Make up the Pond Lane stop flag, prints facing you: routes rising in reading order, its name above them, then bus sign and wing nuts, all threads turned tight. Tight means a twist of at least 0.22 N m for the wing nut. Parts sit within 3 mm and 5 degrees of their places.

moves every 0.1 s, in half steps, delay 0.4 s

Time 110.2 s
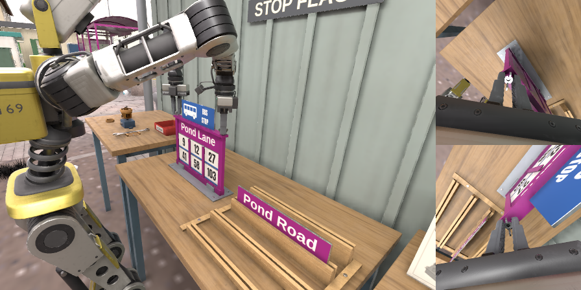C520 R508559442500600500508500600014e499486373 L457559510500600500595500470014e387501528

R500502500500606500500 L500504500500606500500e499510502
R500502500500568500500 L500504500500566500500
L500504500500526500500
hold
hold
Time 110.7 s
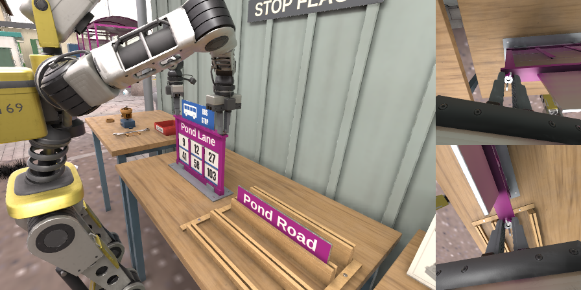C520 R508559442500600500590500544014e498483374 L457559510501600500524500403014e387503529

R500502500500500500527 L500504500500500500527
hold
hold
hold
R500500500500492500500 L500500500500494500500
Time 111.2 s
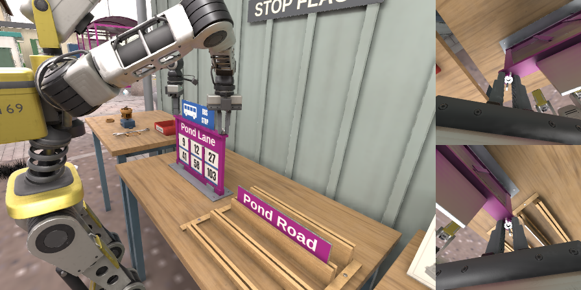C520 R508559442500600500599500515014e497482375 L457559510501600500494500400014e387503529

R500500500500452500500 L500500500500454500500
R500500500500412500500 L500500500500412500500e501490498
R500500500500392500500 L500500500500392500500
R500500500500386500500 L500498500500388500500
R500502500500386500500 L500500500499386502500e499488497
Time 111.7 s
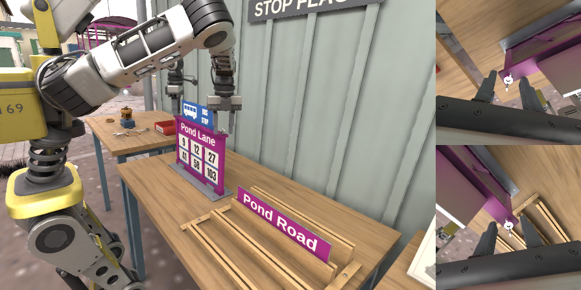C520 R508559442500600500599500517041e497482374 L457559510501600500496500400041e387504529

R500500500500386500500 L500500500499386502500
R500500500500386500500 L500500500500386500500
R500500500500388500500 L500500500500386500500e498492499
R502500501500388500500 L500500500500386500500
R500500500500386500500 L500500500500386500500
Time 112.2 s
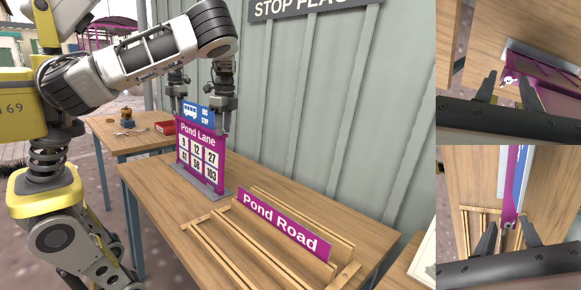C520 R508559442500600500545500589041e499487372 L457559510500600500578500437041e387501528

R500500500500386500500e504510498 L500500500500388500500e499488497
R500502500500386500500 L500500500500388500500
R500500500500386500500 L500500500498386499500e500484496
R500500500500388500500 L500502500498386499500
R500500500500388500500e503510499 L500498500500386500500
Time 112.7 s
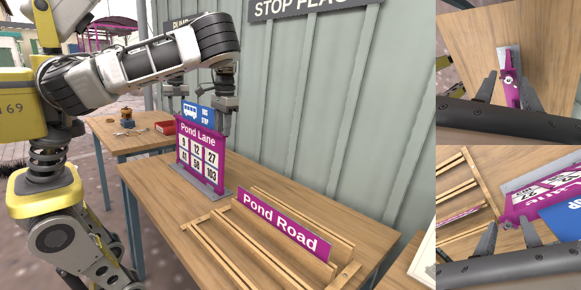C520 R508559442500600500454500589041e501492371 L457559510500600500596500526041e387500528

R500500500500386500500 L500500500499386502500
R500500500500386500500 L500500500500386500500
R500500500500386500500e503508499 L500500500500388500500e500486496
R500500500500386500500 L500500500500388500500
R500500500500388500500 L500500500498386499500e501484494
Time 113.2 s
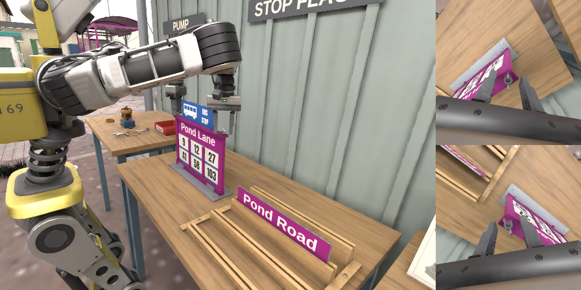C520 R508559442500600500400500495041e502495371 L457559510501600500516500599041e387496527

R500502500500388500500 L500500500498386499500
R500500500500386500500e501506498 L500500500500386500500
R500500500500386500500 L500500500500388500500
R500500500500386500500 L500500500500388500500e502482492
R500500500500388500500 L500500500500386500500
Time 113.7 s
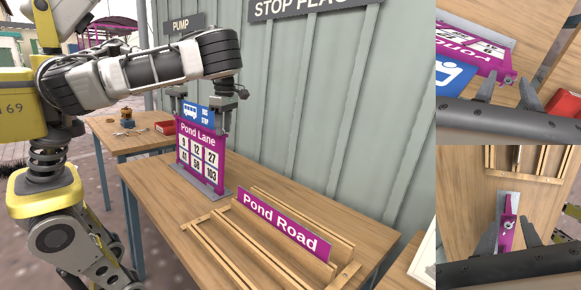C520 R508559442500600500454500411041e503498371 L457559511500600500422500563041e387493526

R500500500500388500500 L500498500500386500500
R500502500500386500500e502504501 L500500500498386499500e502482492
R500500500500394500500 L500500500498394499500
R500498500500432500500 L500500500500434500500
L500500500500476500500
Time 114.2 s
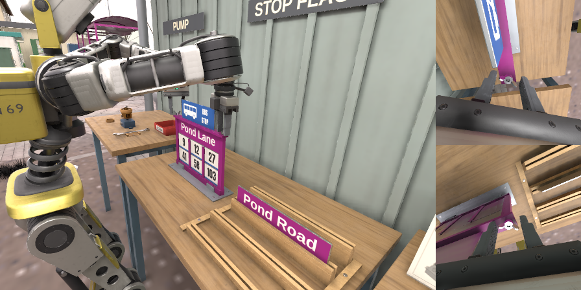C520 R508559442500600500545500411041e503500370 L457559511500600500403500475041e388489524

hold
R500500500500500500460 L500500500500500500460
hold
hold
hold
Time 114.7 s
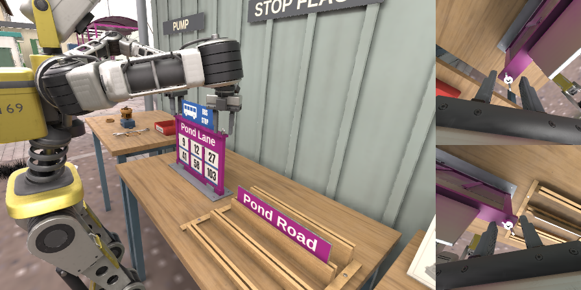C520 R508559442500600500596500472041e503501370 L457559511500600500453500412041e388486523

R500500500500508500500 L500500500500508500500
R500500500500546500500 L500500500500546500500
R500500500500588500500 L500500500500588500500e499512506
R500500500500610500500 L500500500500610500500
R500500500500614500500e498490503 L500500500500614500500
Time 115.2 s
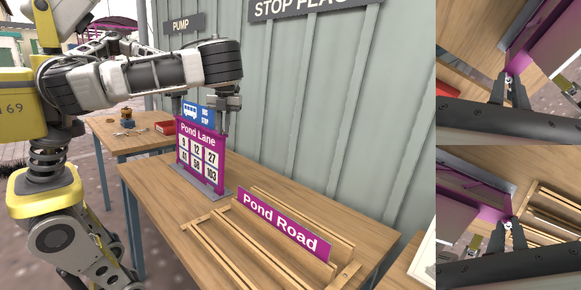C520 R508559442500600500596500473013e503501370 L457559511500600500453500412013e388486523

R500500500500612500500 L500500500500614500500
R500500500500612500500 L500500500500612500500e500512504
R500500500500614500500 L500500500500612500500
R500500500500614500500e497486505 L500500500501614498500
R500500500499614502500 L500500500501614498500
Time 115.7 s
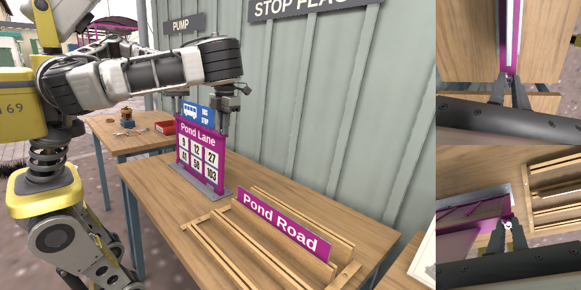C520 R508559442500600500552500414013e503500370 L457559511500600500405500467013e387489525

R500500500499614502500 L500500500502614501500e501510503
R500500500500612500500 L500500500502614501500
R500500500500612500500 L500500500500614500500
R500500500500614500500e496486502 L500500500500612500500e498510503
R500500500500614500500 L500500500500612500500
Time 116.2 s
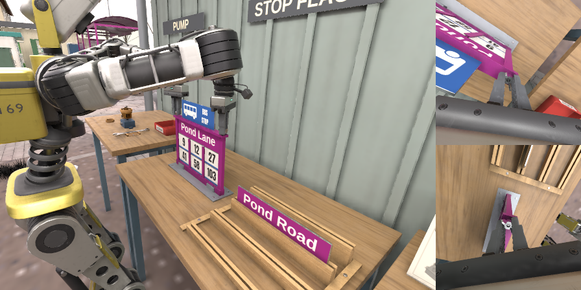C520 R508559442500600500452500412013e503497370 L457559511501600500424501565013e387494526

R500500500500614500500 L500500500500614500500
R500500500500614500500 L499500502501614498500e498508503
R500500500500612500500 L499500502501614498500
R500500500500612500500e495484504 L499500502502614501500
R500500500500614500500 L499500502502614501500
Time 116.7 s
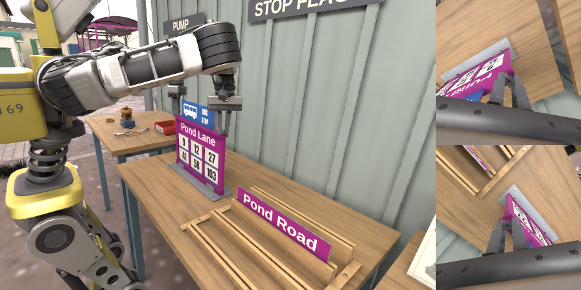C520 R508559442499600500400499497013e502495371 L457559510500600500518500598013e387497527

R500500500500614500500 L500500500503612499500e499506502
R500500500499614502500 L499500502501612498500
R500500500499612502500 L499500502500614500500
R500500500500612500500e491480506 L499500502500614500500e501506503
R500500500500614500500 L500498500500614500500
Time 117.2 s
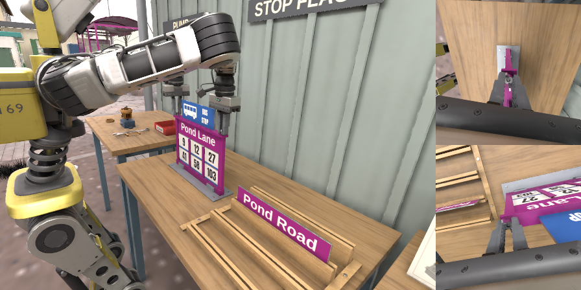C520 R508559442500600501447499585013e501491371 L457559510500600500594500534013e387500528

R500500500500614500500 L500498500500614500500
R500500500500614500500 L500498500501614498500e499506502
R500500500500614500500 L500498500501614498500
R500500500500606500500 L500498500500606500500
R500500500499566502500 L500498500500566500500
